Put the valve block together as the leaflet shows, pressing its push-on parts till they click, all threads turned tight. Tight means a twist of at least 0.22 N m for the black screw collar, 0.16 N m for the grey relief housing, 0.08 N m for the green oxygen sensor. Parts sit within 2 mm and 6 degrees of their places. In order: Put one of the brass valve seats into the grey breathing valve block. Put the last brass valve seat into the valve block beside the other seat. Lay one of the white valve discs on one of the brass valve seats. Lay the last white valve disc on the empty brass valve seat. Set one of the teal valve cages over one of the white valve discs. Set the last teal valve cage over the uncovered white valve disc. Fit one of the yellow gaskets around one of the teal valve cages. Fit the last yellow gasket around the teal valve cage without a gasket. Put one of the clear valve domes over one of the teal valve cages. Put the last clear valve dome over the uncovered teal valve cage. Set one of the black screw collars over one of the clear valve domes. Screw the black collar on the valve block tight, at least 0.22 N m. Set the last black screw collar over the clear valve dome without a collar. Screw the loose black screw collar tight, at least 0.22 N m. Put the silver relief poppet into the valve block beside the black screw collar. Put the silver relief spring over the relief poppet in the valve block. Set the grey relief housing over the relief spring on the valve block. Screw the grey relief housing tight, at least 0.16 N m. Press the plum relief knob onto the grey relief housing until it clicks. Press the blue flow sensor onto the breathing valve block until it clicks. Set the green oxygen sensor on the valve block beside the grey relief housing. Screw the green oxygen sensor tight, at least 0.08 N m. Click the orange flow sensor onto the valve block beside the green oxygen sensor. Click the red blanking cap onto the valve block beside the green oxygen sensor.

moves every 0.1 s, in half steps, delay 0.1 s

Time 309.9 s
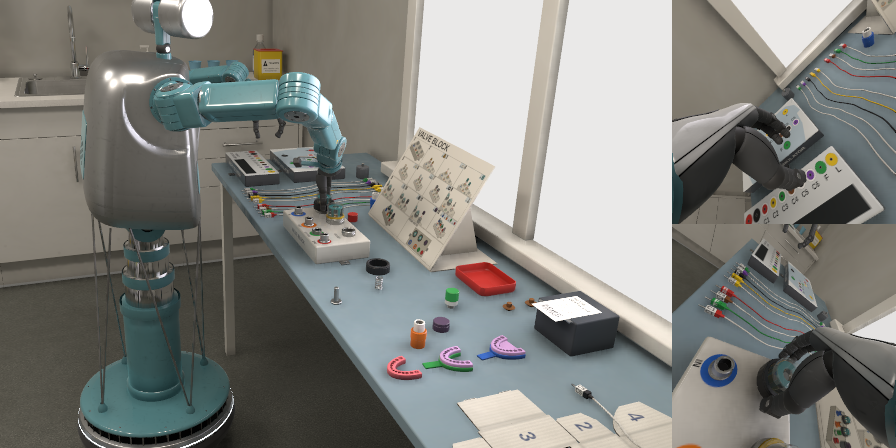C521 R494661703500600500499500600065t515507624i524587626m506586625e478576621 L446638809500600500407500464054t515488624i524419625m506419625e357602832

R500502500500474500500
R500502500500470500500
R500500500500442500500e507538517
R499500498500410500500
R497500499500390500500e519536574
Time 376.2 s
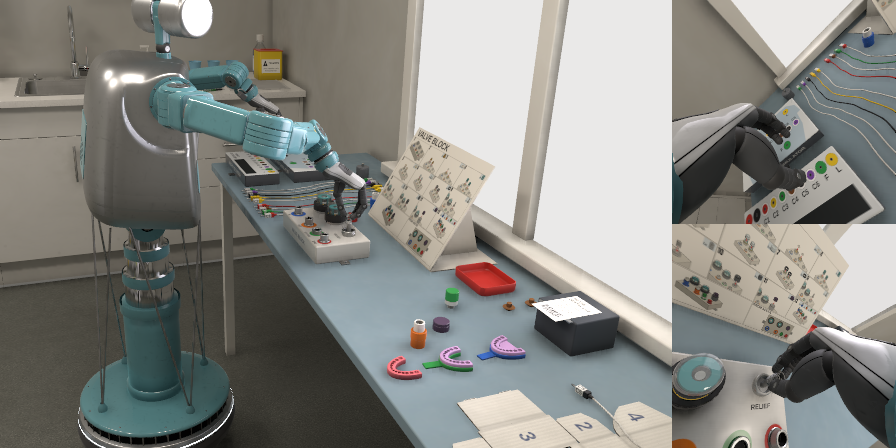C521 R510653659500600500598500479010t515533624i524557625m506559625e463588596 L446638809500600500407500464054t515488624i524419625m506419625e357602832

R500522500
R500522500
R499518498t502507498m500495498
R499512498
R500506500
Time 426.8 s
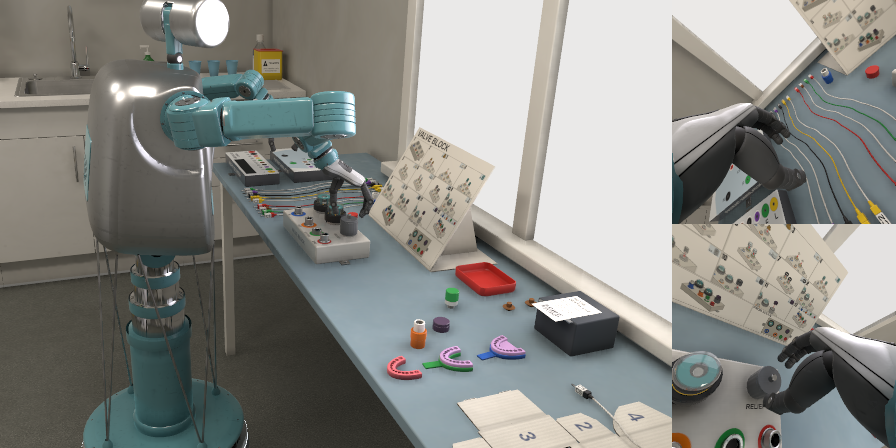C521 R511648657501600500599499487053t514513624i524580625m506581625e496574591 L461638768500600500407500464054t515488624i524419625m506419625e373602792

R541498417
R546506403e464504399
R549510399e457506403
R549510399e452510410
R549510399e449516416
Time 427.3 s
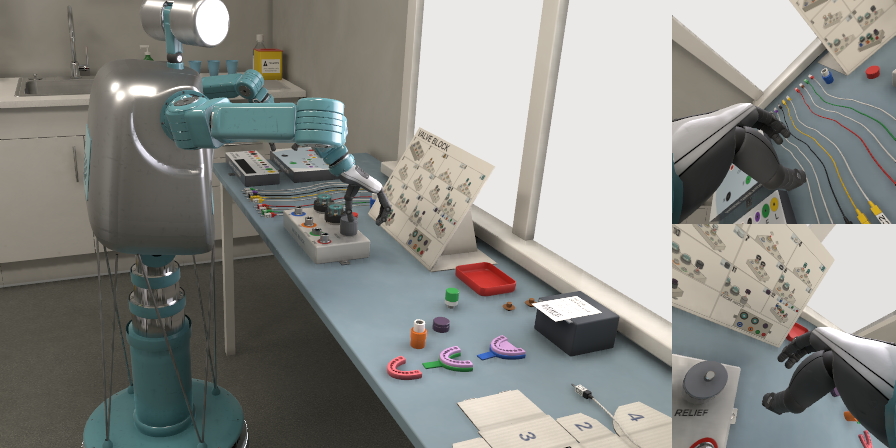C521 R522648634500600500599500487053t515513624i524580625m506581625e486576566 L461638768500600500407500464054t515488624i524419625m506419625e373602792

R548510397
R548510397
R549508399
R549508399
R549510399
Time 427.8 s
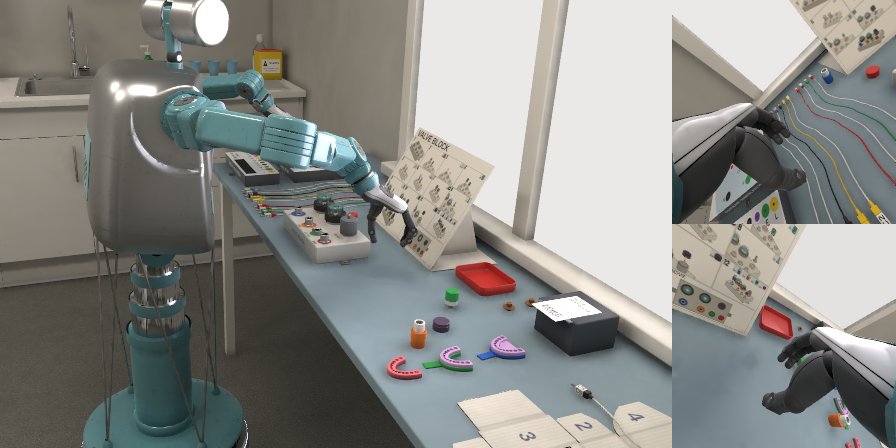C521 R534651608500600500599500487053t515513624i524580625m506581625e472581549 L461638768500600500407500464054t515488624i524419625m506419625e373602792

R549510399
R549510399
R549510399
R549510399
R547510400
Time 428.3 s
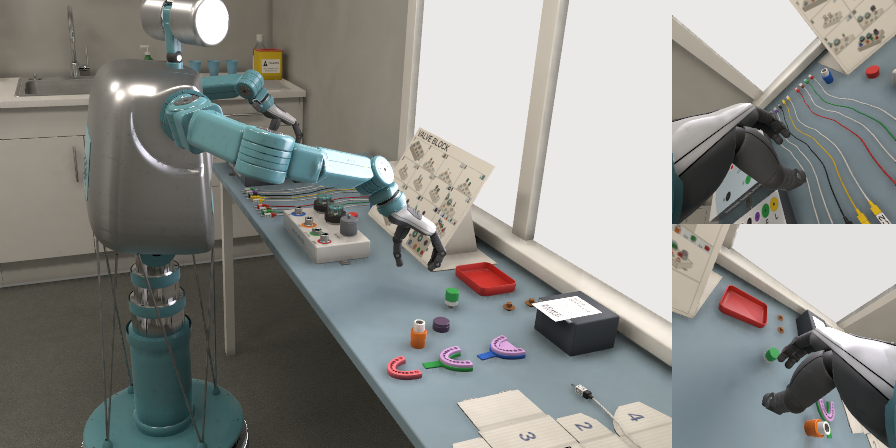C521 R547654581500600500599500487053t515513624i524580625m506581625e465584544 L461638768500600500407500464054t515488624i524419625m506419625e373602792

R544512407
R538514421
R525520447
R516524471
hold
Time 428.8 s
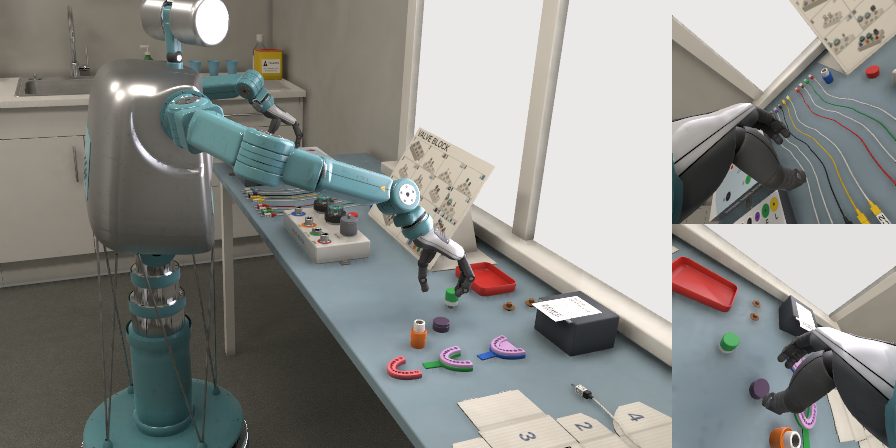C521 R556658561500600500599500487053t515513624i524580625m506581625e467585545 L462638768500600500407500464054t515488624i524419625m506419625e373602792

R501506497
hold
hold
hold
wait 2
R501516502t500502500i500498500m500498500
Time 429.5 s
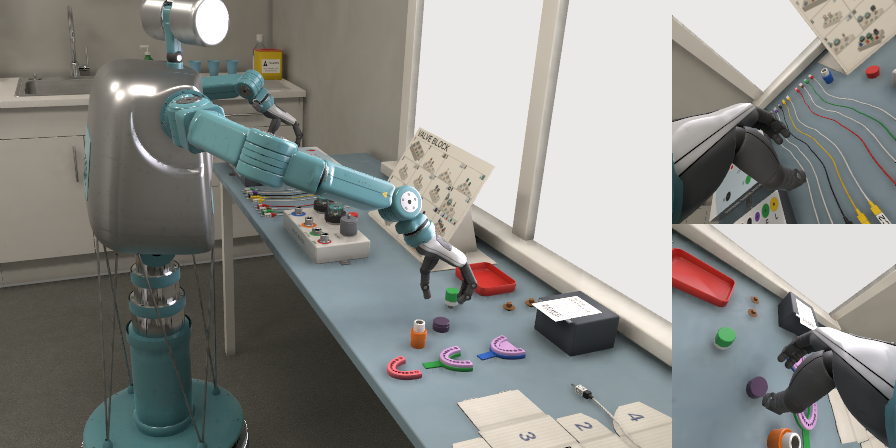C521 R557659561500600500599500487053t515513624i524580625m506581625e467585545 L462638768500600500407500464054t515488624i524419625m506419625e373602792

R501534502t501506500i499497500m500497500
R501546502t500502500i500498500m500498500
R499550503t500507500i500497500m500497500
R498544501t500499500i500500501m501500500
R500536500i500501500m500501500
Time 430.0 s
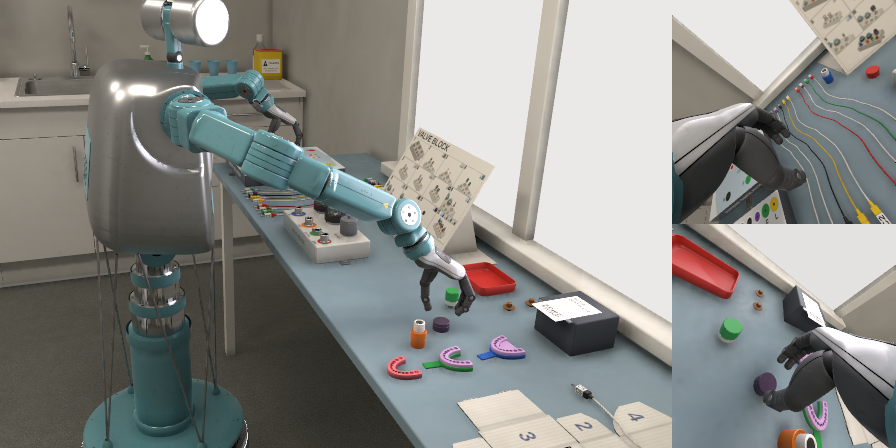C521 R557669561500600500599500487044t515518624i524577625m506577625e470588548 L462638768500600500407500464054t515488624i524419625m506419625e373602792

R502526499i500501500m500501500
R501520502
hold
hold
hold
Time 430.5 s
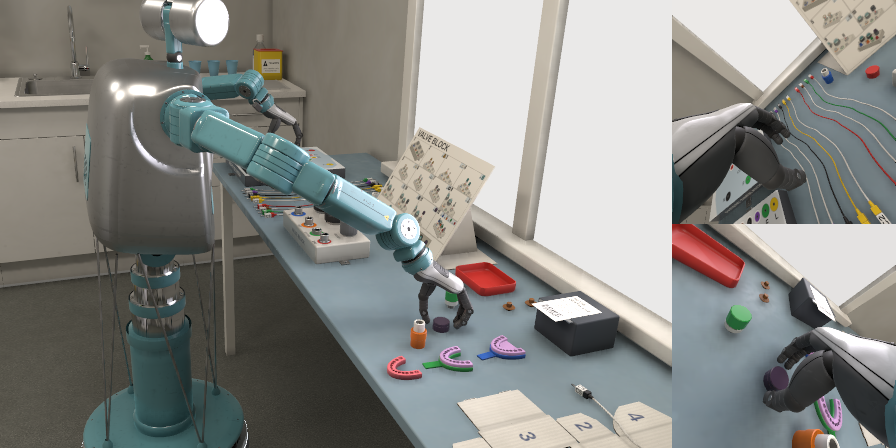C521 R557674561500600500599500487048t515516624i524578625m506578625e472589549 L461638768500600500407500464054t515488624i524419625m506419625e373602792

R500500500t500505500i500495500m500495500
hold
Ri500495500m500495500
Rt500504500i500495500m500495500
Rt500504500i500495500m500495500
Ri500495500m500495500
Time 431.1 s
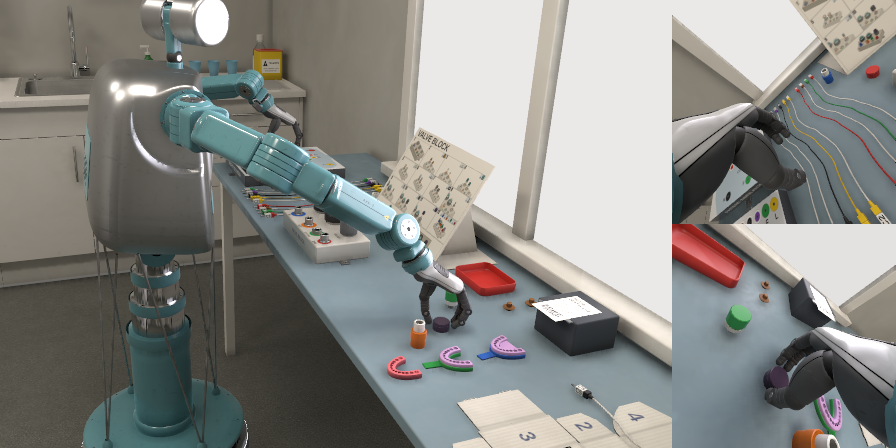C521 R557674561500600500599500487036t515521624i524571625m506572625e472589549 L461638768500600500407500464054t515488624i524419625m506419625e373602792

Rt500504500i500495500m500495500
Rt500499500i500495500m500501500
Rt499500500i500499500m500499500
Rt501517496i499493498m500492497
Rt503531490i498487496m499486495
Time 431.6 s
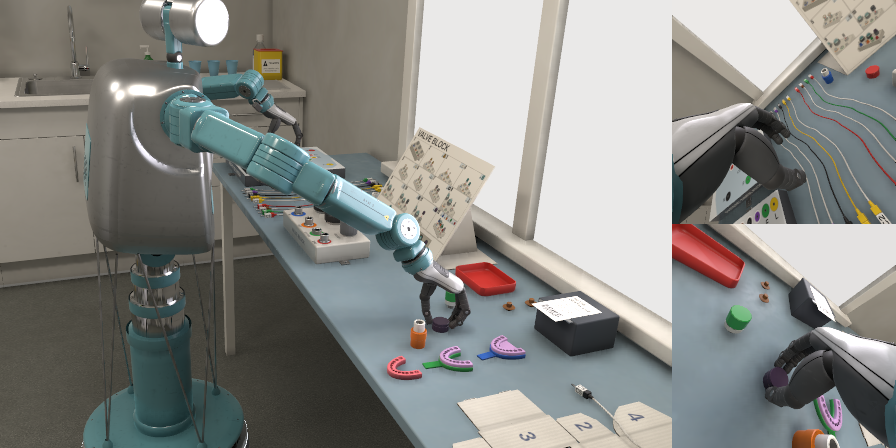C521 R557674561500600500599500487031t515522624i524567626m506569625e472589549 L461638768500600500407500464054t515488624i524419625m506419625e373602792

Rt503528491i498488496
Rt503530489i498486495m499485494
Rt503529490
Ri498485495
hold
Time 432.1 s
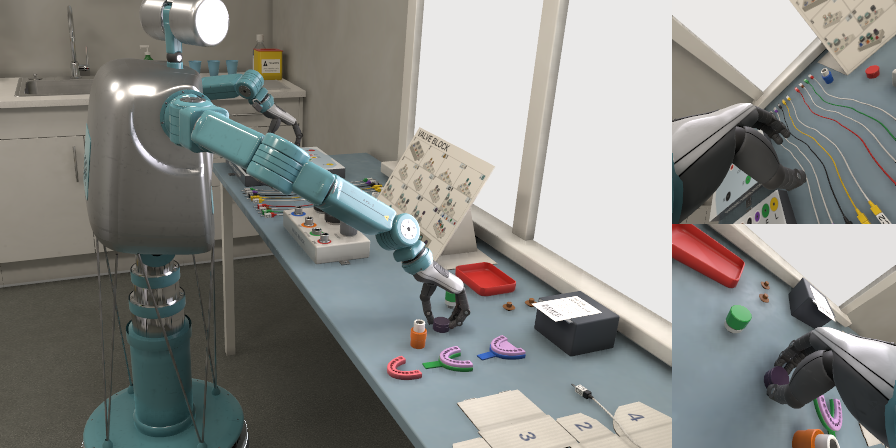C521 R557674561500600500599500487027t515526624i524566625m506568625e472589549 L462638768500600500407500464054t515488624i524419625m506419625e373602792

hold
R500488500
R500474500
R500454500
R497440504
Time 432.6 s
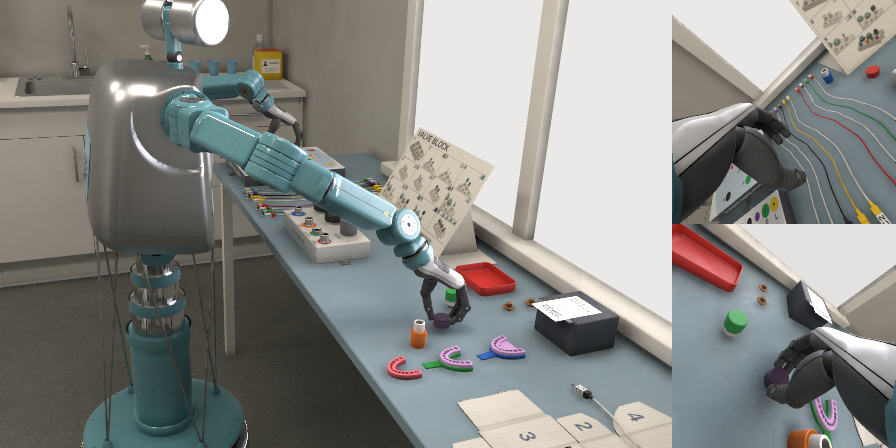C521 R557669561500600500599500487027t515525624i524566625m506568625e470588547 L462638768500600500407500464054t515488624i524419625m506419625e373602792

R492424518
R482420538
R469434563
R460456584t503533487i497484494m500483493
R455474596t504537484i497482493m500481491
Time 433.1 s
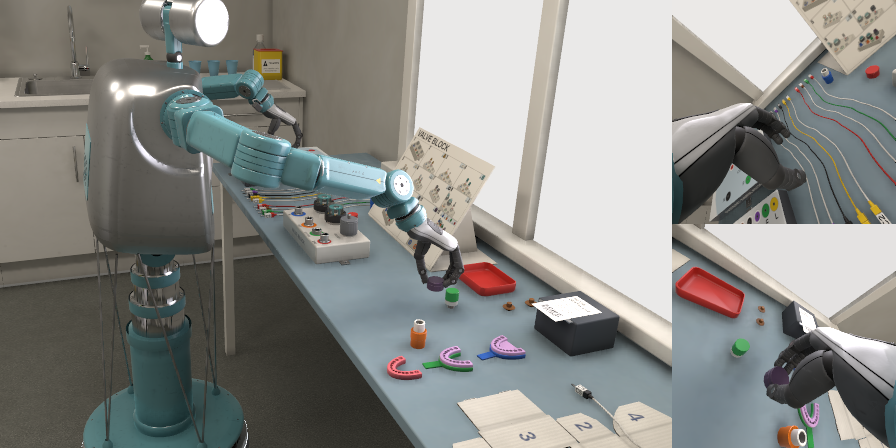C521 R551652573501600500599499487026t515525624i524566625m506567625e464585543 L461638768500600500407500464054t515488624i524419625m506419625e373602792

R453484600t505540481i497479492m500479490
R453488600501498502500
R453490600
R453488600t505540482e535488526
R453488600
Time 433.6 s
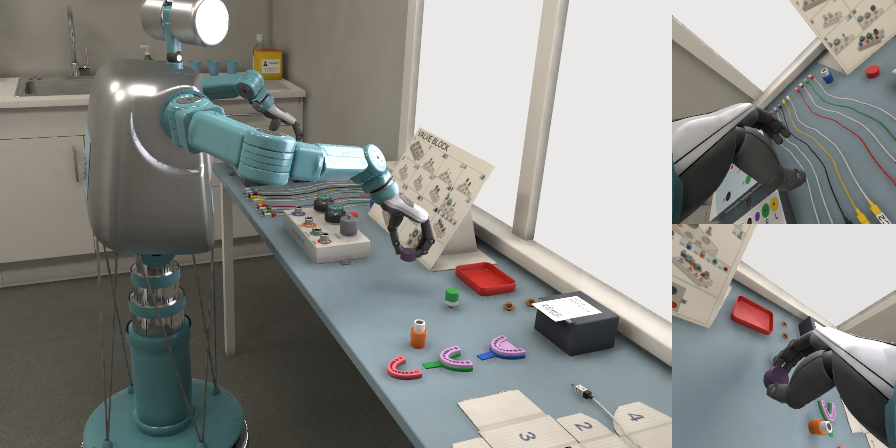C521 R539649599500600500599500487026t515526624i526565625m508568625e469584546 L461638768500600500407500464054t515488624i524419625m506419625e373602792

R453486600
R452488598
R452488598
R453488600e555482565
R453488600e555482574
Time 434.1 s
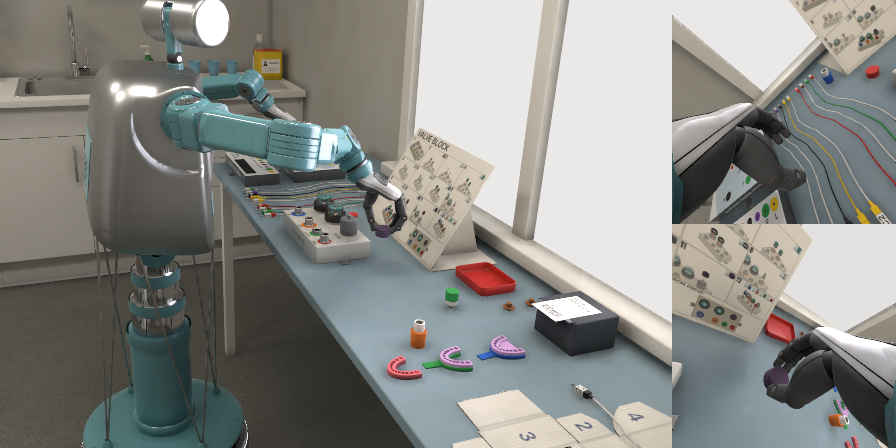C521 R526645625500600500599500487026t515526624i526565625m508568625e482580559 L462638768500600500407500464054t515488624i524419625m506419625e374602792

R453488600e554482584
R453488600e550486589
R454488597e544488595
R455490592e536492597
R460498580e527496586
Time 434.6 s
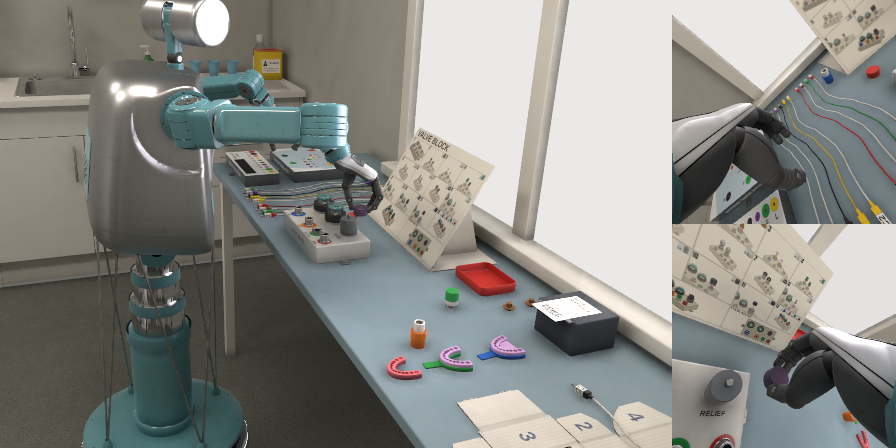C521 R514642651500600500599500487026t515526624i526565625m508568625e494577583 L461638768500600500407500464054t515488624i524419625m506419625e374602792

R474508556
R485518531t506540481
R493514513
R498506505
hold
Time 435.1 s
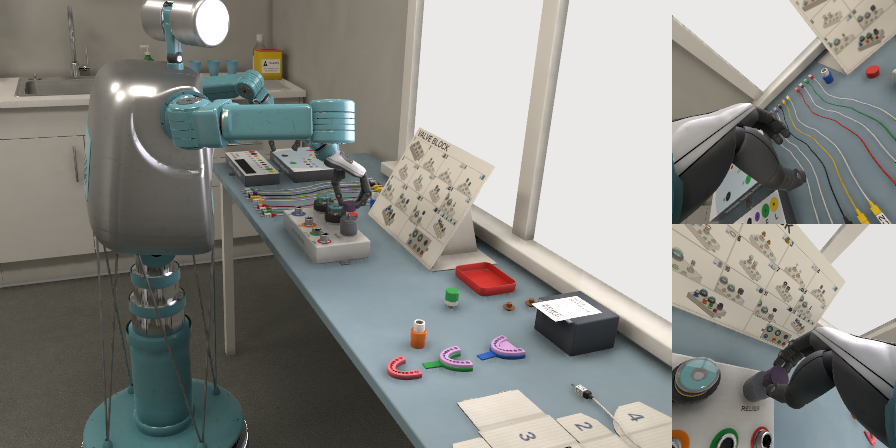C521 R510645659500600500599500488026t516526624i526565625m508567625e497578592 L462638768500600500407500464054t515488624i524419625m506419625e374602792

hold
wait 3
R501504497
R501506497498500501500
R502512499
R500516500
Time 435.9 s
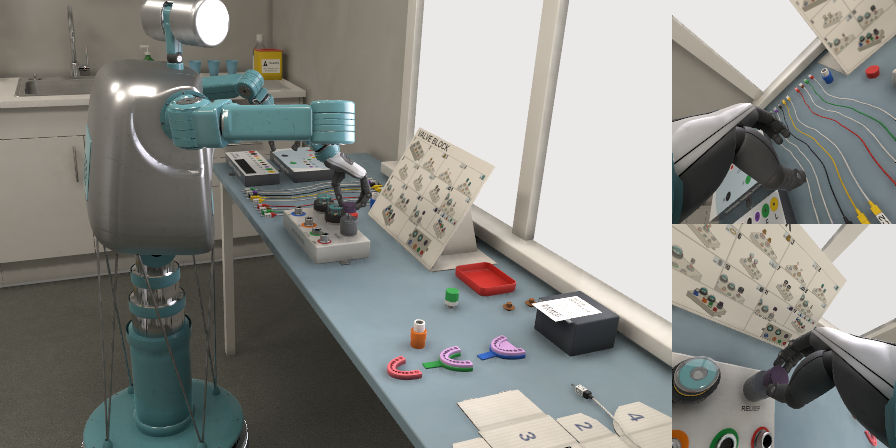C521 R511646659500600500599500488026t516526624i526565625m508567625e497579592 L461638768500600500407500464054t515488624i524419625m506419625e373602792

R500520500
R500520500
R500520500
R500518500
R500516500
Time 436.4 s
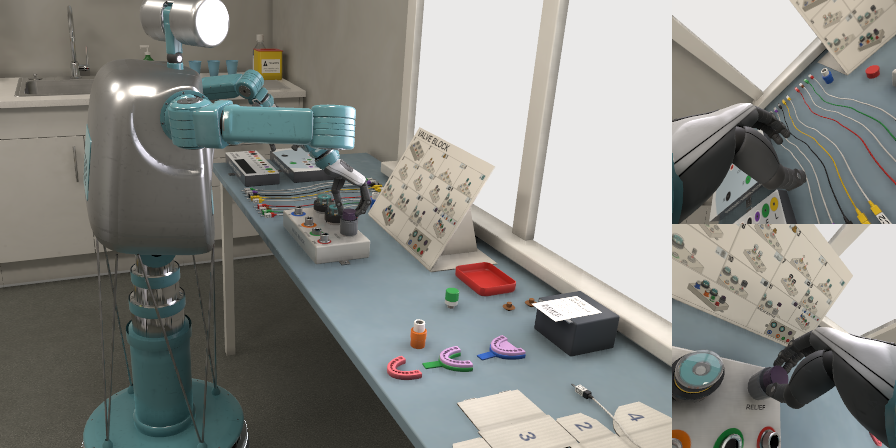C521 R511650659500600500599500488026t516526624i526565625m508567625e497582593 L461638768500600500407500464054t515488624i524419625m506419625e373602792

R499522498t506541481
R499528498
R499532498t504541481i495481493m498481492
R501532497
hold
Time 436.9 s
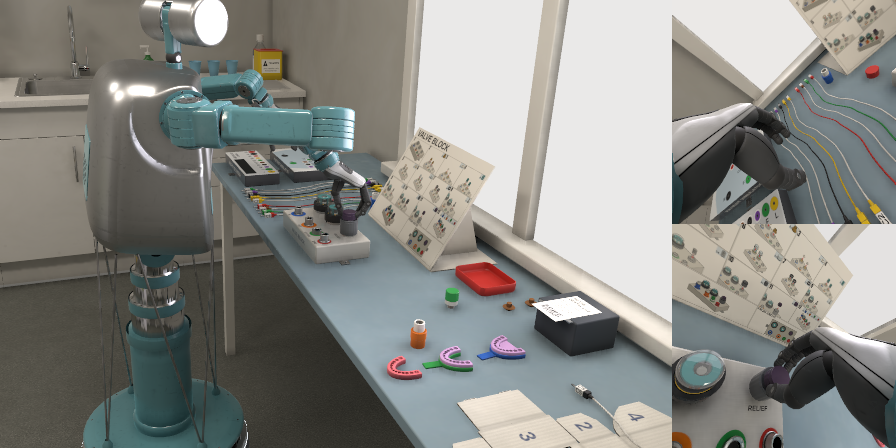C521 R511651659501600501599499488026t516525624i524565624m507566624e497583593 L461638768500600500407500464054t515488624i524419625m506419625e373602792

hold
hold
R500516496
R498508497
R498500497
R500494496e499488503
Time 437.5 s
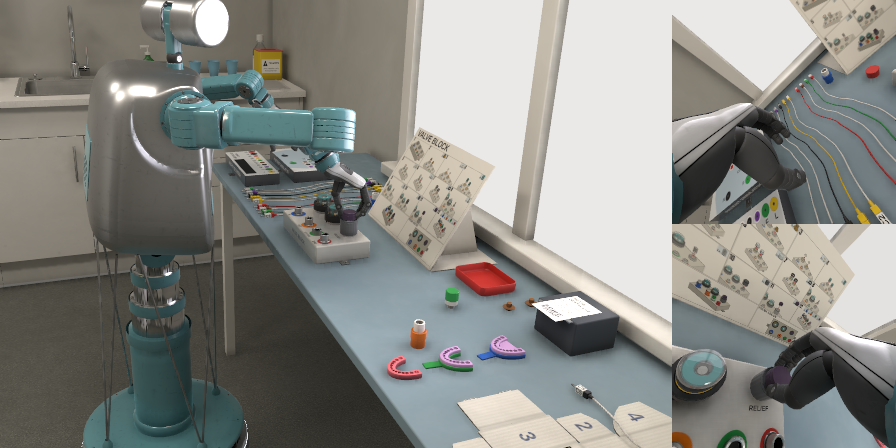C521 R511652659500600500599500488025t516525624i523565624m507566624e497583593 L462639769500600500407500464054t515488624i524419625m506419625e373602792

R500492496
hold
hold
hold
Rt502532488i498485495m498485494 L523504492t500497500i500503500m500503500
R501494497t500511498i499495499m499495499 L548510483t500494500i500505500m500505500
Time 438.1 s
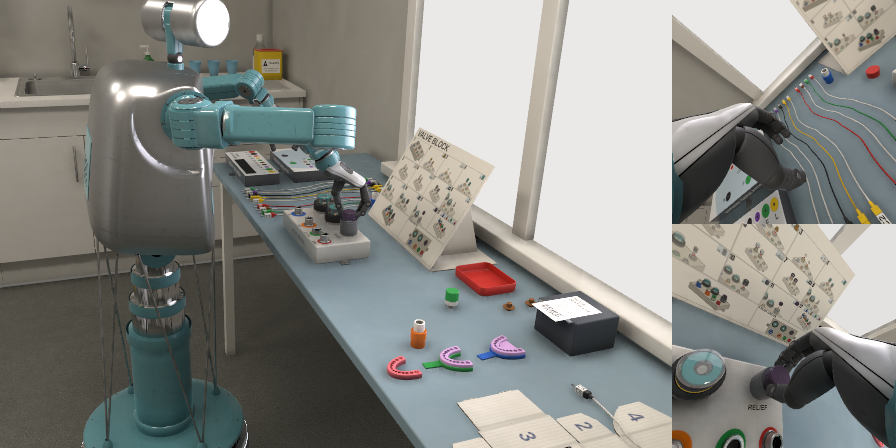C521 R510651659500600500599500488026t517525624i524565625m507567624e497581593 L462638769500600500407500464054t515488624i524419625m506419625e375604792

Rt500499500i499500500m501500500 L574516472i500505500
R501490497t500499500i499501500m501501500 L590518468t500495500i500505500m500505500
R499482498t500499500i500502500m501502500 L600518465t500496500i500504500m500505500
R501470497t500499499i500502499m500502499 L604520465t500496500
R505456493t500495500i500505500m500506500 L606522464m500501500
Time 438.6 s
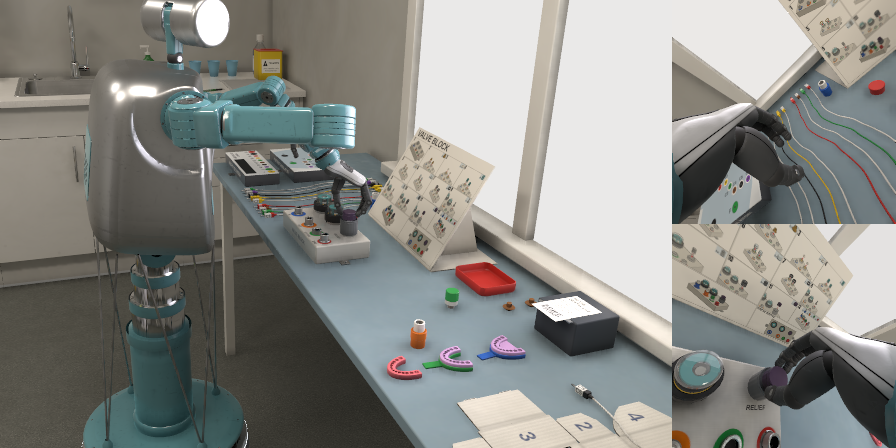C521 R511649659500600500599500488032t517522624i524568625m508569625e497580592 L483643761499600500407499464039t515481624i524426625m506427625e401617784

R514450483t499493500i500508500m499508500 L607522463t500499500i500501500m501500500
R531458457500498500500t499495501m499505501 L607520463t500499500m500501500
R550474433500496500500t499498500 L606520464t500495499i499503500m500504499
R563492416500494500500e467498408 L606522464t499500500i500500501m500501500
R566504413500494500500t499501500e463504413 L606522464t500501500m500499500
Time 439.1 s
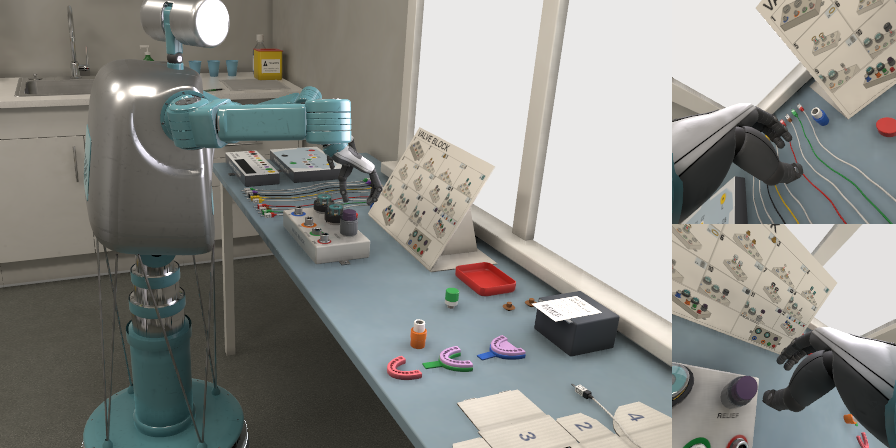C521 R518639648500600500599500489045t516516624i524576625m507576625e492576577 L511648751499600500407499464033t516477624i524429625m506429625e425619768

R568508413500494500500m500501500e460508421 L599524468i500499500
R566510413500494500500e459514427 L587524472
R566510413500494500500e460512437 L561528482
R566510413e463514447 L534530490
R567508414502496499500e468512459 L513520499
